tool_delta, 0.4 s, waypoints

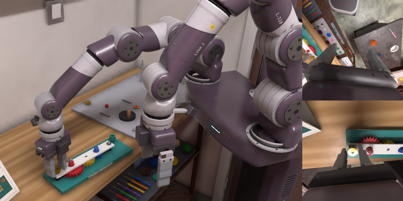R -259 680 773, 0 100 1, 51 -1 86, 37. L 33 510 599, 0 100 0, 36 0 -93, 94. Base. Camera 743, 2 48 87, 100 -5 0

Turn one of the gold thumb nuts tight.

R501499500501500439463 L500500500500500500500 B500500500
